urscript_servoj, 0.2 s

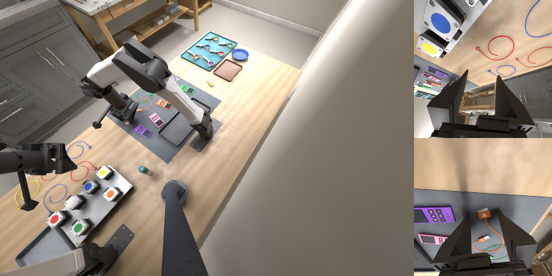R joints 23 33 85 62 95 97, 429 -110 816, 3 -8 -100, 96 28 1, 58. L joints 20 3 104 53 76 -32, 368 166 911, 22 -34 -91, 82 57 -1, 60. Camera -124 -49 1423, 25 -34 -91, -81 -59 0
servoj([0.4045, 0.5768, 1.4857, 1.0784, 1.6528, 1.6941]) # right
rq_move(59) # right
servoj([0.3560, 0.0596, 1.8082, 0.9292, 1.3245, -0.5601]) # left
rq_move(51) # left

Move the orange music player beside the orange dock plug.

servoj([0.4045, 0.5762, 1.4497, 1.1291, 1.6575, 1.6541]) # right
